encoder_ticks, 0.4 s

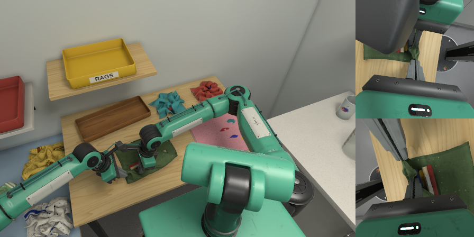R joints 89 15 -96 110 85 -68 6, 452 100 39, 1 30 -96, 100 -1 1, 3. L joints 91 62 -95 129 99 -63 -26, 440 172 75, 0 -44 -90, -100 0 0, 2. Torso joints 622. Base. Camera -68 157 921, 61 -27 -74, -39 -92 1
3064,2214,959,3299,3015,1279,2120,3,3089,2757,968,3521,3173,1332,1753,2,622,0,0,2048

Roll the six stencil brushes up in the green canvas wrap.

3073,2217,969,3306,3026,1271,2123,3,3089,2761,968,3529,3175,1329,1758,3,622,0,0,2048
